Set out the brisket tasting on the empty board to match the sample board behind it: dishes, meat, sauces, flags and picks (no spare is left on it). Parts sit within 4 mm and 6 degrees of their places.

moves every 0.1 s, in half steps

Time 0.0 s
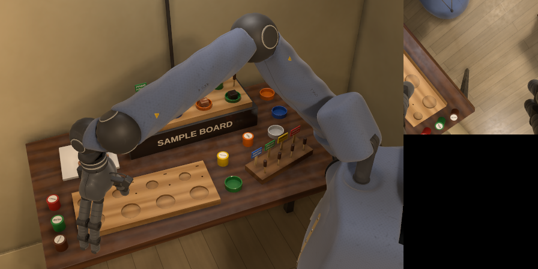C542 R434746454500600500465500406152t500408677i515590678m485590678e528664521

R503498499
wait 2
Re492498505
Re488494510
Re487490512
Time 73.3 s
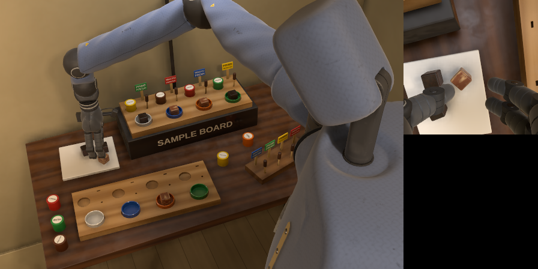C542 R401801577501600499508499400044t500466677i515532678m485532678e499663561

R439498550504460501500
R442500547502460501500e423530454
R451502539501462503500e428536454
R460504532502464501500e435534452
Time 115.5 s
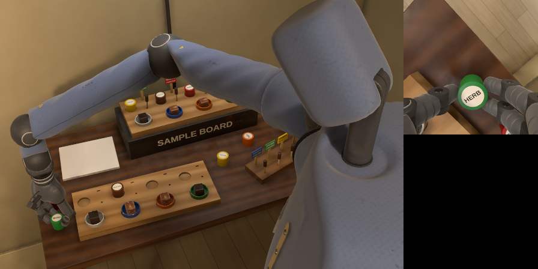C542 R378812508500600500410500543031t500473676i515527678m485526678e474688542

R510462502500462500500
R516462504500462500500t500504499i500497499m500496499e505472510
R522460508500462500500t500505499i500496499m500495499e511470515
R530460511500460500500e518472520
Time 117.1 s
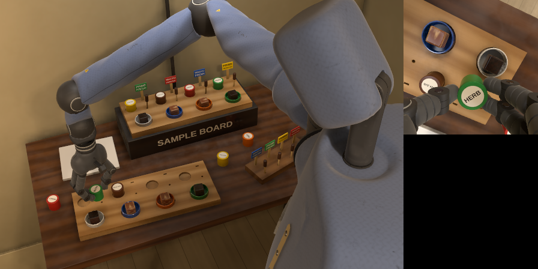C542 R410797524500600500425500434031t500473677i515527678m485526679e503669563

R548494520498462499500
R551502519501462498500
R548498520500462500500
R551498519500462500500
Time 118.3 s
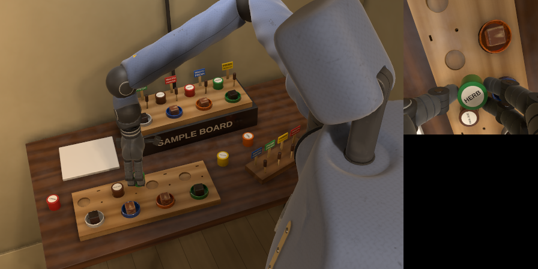C542 R442797538500600499502499400031t500473677i515527678m485526679e533665574

R548498520500462500500
R549500518500462500500
R551500519500460500500
R550500521500462500500
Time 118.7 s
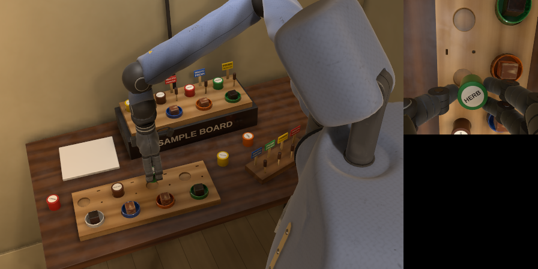C542 R452798544500600499531499405031t500473677i515527678m485526679e544664576

R548500520502462501500
R549502518503462499500
R551502519501462498500
R549504518500462500500e546500502
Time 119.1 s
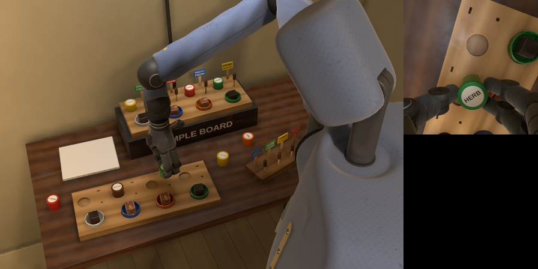C542 R462799548500600500557499418031t500473677i515527678m485526679e555665577

R547506518500462500500e544498502
R543506516500462500500
R539508515500462500500
R534508513500462500500
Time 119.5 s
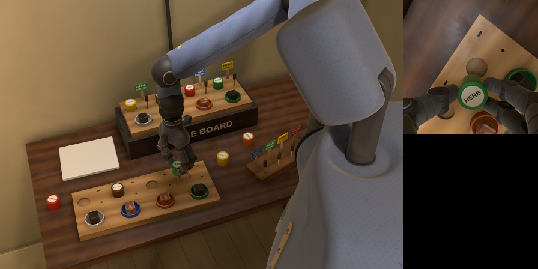C542 R471801553500600499578499437031t500473677i515527678m485526679e564665577

R526508510500462500500
R521510508502462501500
R513510505502470501500
R508508501500478500500
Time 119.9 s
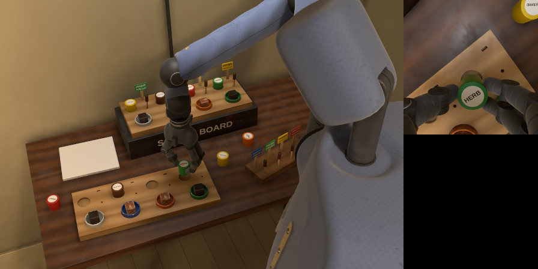C542 R476804555500600500592500460031t500473677i515527678m485526679e568666577

R503504497500488500500
hold
hold
hold
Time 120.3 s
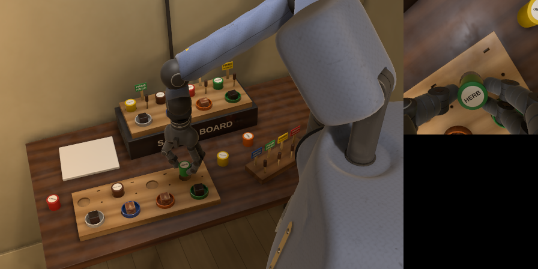C542 R476805555500600500594500465031t500473677i515527678m485526679e568666577

R501508498498500499500
R498520499
R498526499
R501522498t500504499i500498500m500496499
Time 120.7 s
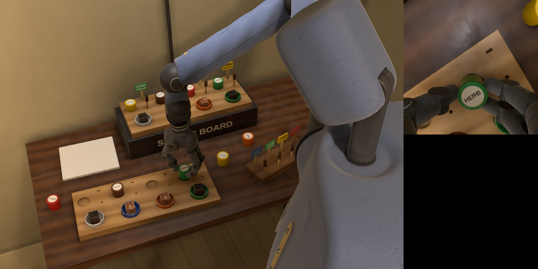C542 R476810555501600499594499465031t500473677i515527678m485526679e566667577

R503512497500502500500t500501500i500499500m500499500e489500500
Rt500499500i500501500m500501500
R501496496500500500500t500498500i500502500m500502500
Rt500497500i500504500m500503500
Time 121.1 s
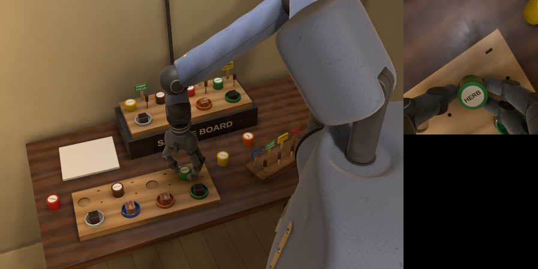C542 R476811555501600498594498465034t500471677i515528678m485528679e565667577

R501496498t500496500i500505500m500504500
Rt500493500i500506500m500508500
hold
Rm500504500
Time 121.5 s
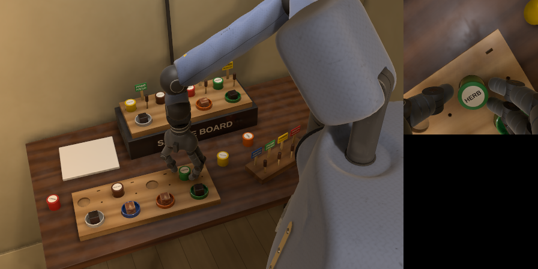C542 R476811555501600498594498465048t500464677i515534678m485535679e565667577

Rm500501499
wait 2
R501476496
R503456499t500497500i500504500m500504500
R513450505500496500500
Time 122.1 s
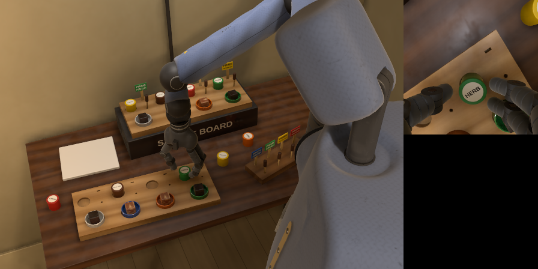C542 R476807555501600498594499465050t500463677i515535678m485536678e567666577

R527458512502494501500
R552472526502492501500
R572484542500492500500
R585494551500494500500
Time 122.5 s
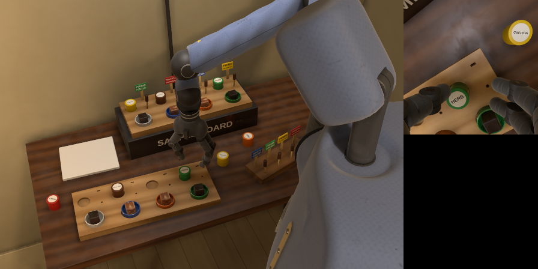C542 R486801561501600499595499470055t500461677i515538678m485538678e581666576

R589502553502494501500
R583508546502492501500
R574510541502492501500
R555512529502492501500
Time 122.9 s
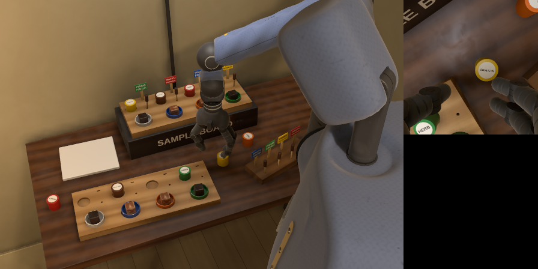C542 R503802573500600499597500475055t500461677i515538678m485538678e600667573

R535512520502494501500
R516506508501496498500
R504500500
hold
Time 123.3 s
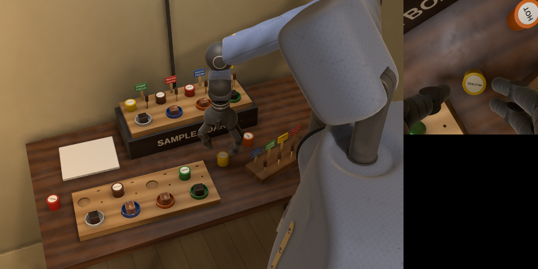C542 R508804576500600500598500479055t500461677i515538678m485539678e604668572

hold
hold
hold
R505510498
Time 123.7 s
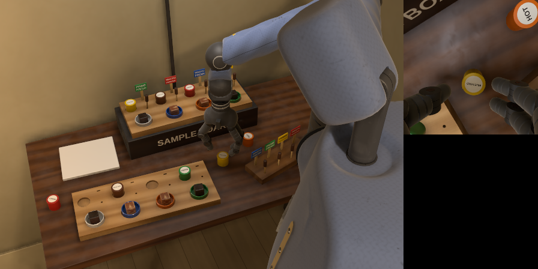C542 R508805576500600500598500478055t500461677i515538678m485539678e604668572

R508524496501500503500
R508532496
R505534498
R503530499500500500500
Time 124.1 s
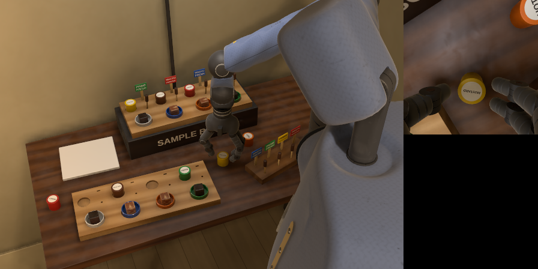C542 R509812576500600500598500479055t500461677i515539678m485539678e602668572

R501522498
R500512496
R501502496
hold
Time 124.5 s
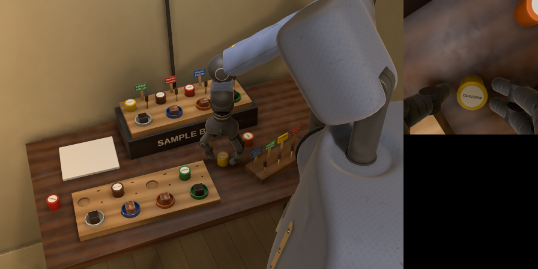C542 R509815576500600500598500478055t500461677i515539678m485539678e600668573

Rt500505500i500496500m500496500
Rt500513500i500488500m500488500
Rt500513500i500488500
Rt500506500i500488500m500488500
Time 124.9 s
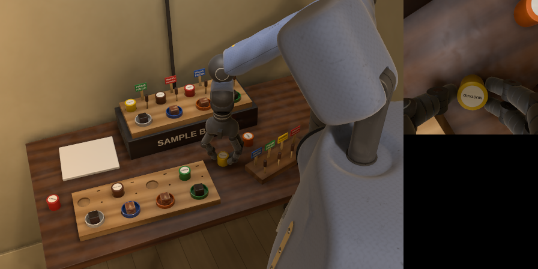C542 R509815576499600500598501479034t500472677i515528678m485528678e600668573

Rt500505500i500495500m500495500
Rt500502499i500499499m500501500
Rt500506498i500498499m500500499
Rt500507498i500496499m500498499
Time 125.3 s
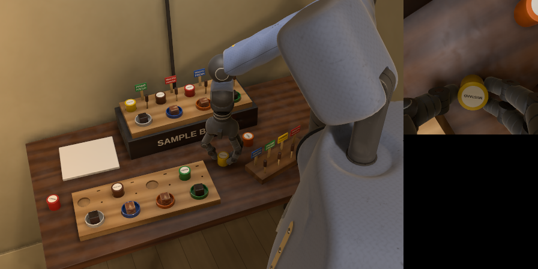C542 R509815576499600500598501479031t500474677i515528678m485527678e600668573

Ri500495499m500496499
Rt500505499
hold
hold
R501484498500508500500
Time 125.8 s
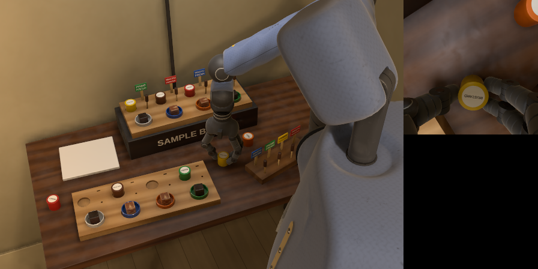C542 R509815576500600500598500478030t500474677i515527678m485527678e600668573

R497470497500518500500
R487458495500528500500
R474454495500536500500
R456458492500538500500
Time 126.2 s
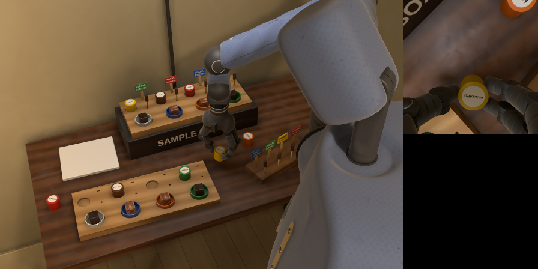C542 R505807575499600500590501457030t500474677i515527678m485527678e601667573

R440464490500538500500
R427474490501540498500
R426482492501540498500
R424488486500540500500
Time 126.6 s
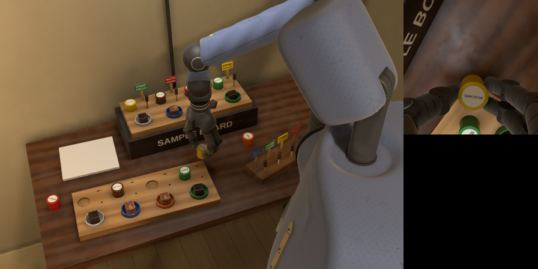C542 R489802573500600500573500432030t500474677i515527678m485527678e588667575

R425490483500538500500
R424490480500538500500e419494510
R426490476500540500500e420492508
R426490474502540501500e423494505
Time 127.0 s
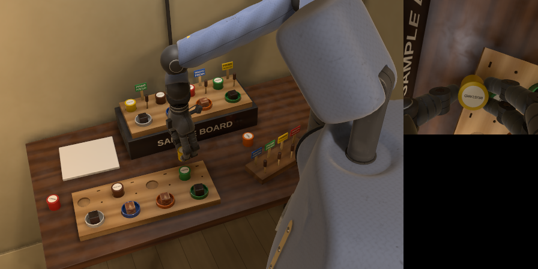C542 R473801569500600500550500414030t500474677i515527678m485527678e572666577

R428490471502538501500
R428488469500538500500
R431490468499540502500
R429490467499540502500
